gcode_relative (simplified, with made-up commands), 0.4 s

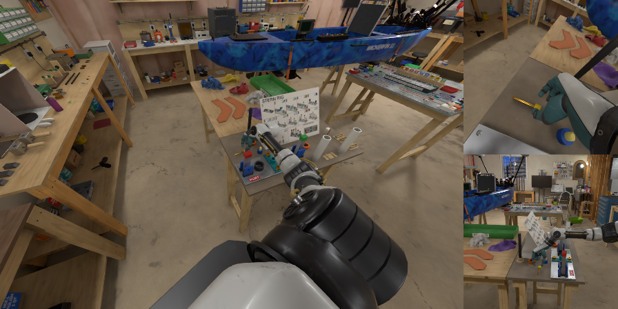R 499 -551 899, 10 29 -95, 94 -33 0, 18, tips 15 24 124, 15 70 126, 7 43 75, -9 40 66, -21 39 60. Base. Head -41 47. Camera 52 -59 1546, 51 -45 -73, -66 -75 0

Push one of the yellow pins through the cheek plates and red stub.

G91 G1 X-1.3 Y-3.5 Z-0.3 A3.5 B-1.4 C-0.2 S17.5
